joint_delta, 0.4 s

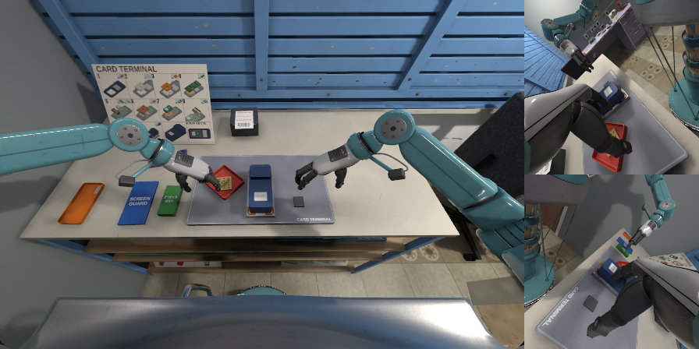R joints 42 43 -41 106 85 -79 -47, 409 -160 146, 0 1 -100, -1 100 1, 92, tips 15 -7 124, 21 100 125, 4 100 125. L joints 83 56 -100 107 108 -45 -52, 405 170 132, 1 -1 -100, -1 100 -1, 47, tips 15 -4 125, 15 -89 125, 7 -43 74. Torso joints 373. Base. Head 0 54. Camera 120 0 599, 58 0 -81, 0 -100 0

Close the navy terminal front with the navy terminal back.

done
